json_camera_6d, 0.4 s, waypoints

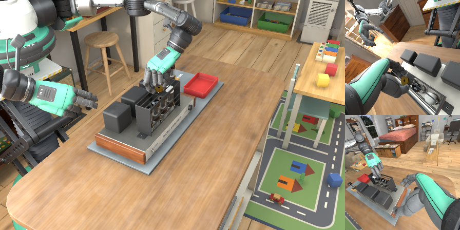R -251 -42 851, 24 16 96, 94 19 -27, 69, tips 15 5 124, 24 89 126, 6 89 125, -10 40 66, -22 39 59. L -47 -93 1030, 0 80 60, 85 -31 42, 30, tips 15 -24 124, 23 -69 126, 6 -70 125, -10 -40 66, -22 -39 60. Base. Camera 738, 0 -80 -60
{"right": {"position": [-0.251, -0.042, 0.851], "rotation": [0.224, -0.969, 0.105, 0.945, 0.190, -0.267], "gripper": 0.069, "thumb": [0.015, 0.005, 0.124], "index": [0.024, 0.089, 0.126], "middle": [0.006, 0.089, 0.125], "ring": [-0.010, 0.040, 0.066], "little": [-0.022, 0.039, 0.059]}, "left": {"position": [-0.047, -0.093, 1.030], "rotation": [-0.527, -0.509, 0.681, 0.850, -0.313, 0.423], "gripper": 0.030, "thumb": [0.015, -0.024, 0.124], "index": [0.023, -0.069, 0.126], "middle": [0.006, -0.070, 0.125], "ring": [-0.010, -0.040, 0.066], "little": [-0.022, -0.039, 0.060]}, "base": [0.000, 0.000, 0.000]}

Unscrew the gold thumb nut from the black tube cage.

{"right": {"position": [-0.251, -0.042, 0.851], "rotation": [0.224, -0.969, 0.105, 0.945, 0.190, -0.267], "gripper": 0.069, "thumb": [0.015, 0.004, 0.124], "index": [0.024, 0.089, 0.126], "middle": [0.006, 0.089, 0.125], "ring": [-0.010, 0.040, 0.067], "little": [-0.021, 0.039, 0.059]}, "left": {"position": [-0.046, -0.090, 1.032], "rotation": [-0.542, -0.504, 0.673, 0.841, -0.323, 0.435], "gripper": 0.021, "thumb": [0.015, -0.025, 0.124], "index": [0.023, -0.059, 0.126], "middle": [0.006, -0.062, 0.125], "ring": [-0.010, -0.040, 0.065], "little": [-0.021, -0.039, 0.060]}, "base": [0.000, 0.000, 0.000]}
